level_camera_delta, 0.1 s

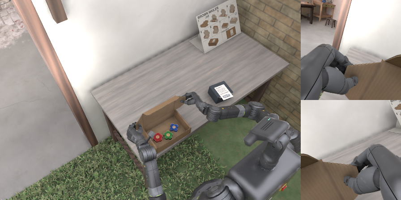R 155 1191 851, -83 51 23, 12 -23 96, 0, tips 15 39 124, 20 53 126, 5 53 125, -13 53 122, -27 49 110. L -110 1192 682, 15 51 84, 92 23 -31, 0, tips 15 -39 124, 21 -53 125, 4 -52 126, -12 -53 122, -28 -49 109. Base. Camera 2153, -3 81 58, 100 3 0

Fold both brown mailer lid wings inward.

R498501487494519503500t501514494i500493497m500497499r501496499l500501500 L511502497500480494500t501487495i499506498m500505497r500503499l500499500 B500500500
